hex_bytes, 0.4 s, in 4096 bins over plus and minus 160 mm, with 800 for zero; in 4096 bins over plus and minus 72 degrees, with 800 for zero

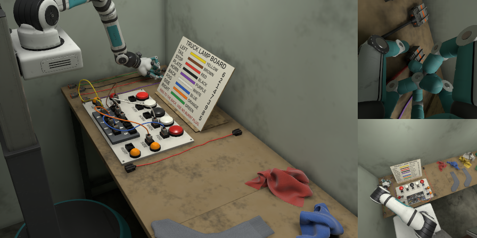R -97 872 1827, 74 56 37, 57 -24 -78, 28, tips 0 -35 147, 25 -10 108, -4 -6 133, -14 20 147, 20 6 93. Base. Camera 894, 0 54 84, 100 -1 0

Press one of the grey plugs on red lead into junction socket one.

800800800800800800FDA8008DA80080080080080080080088974178F800800800800800800
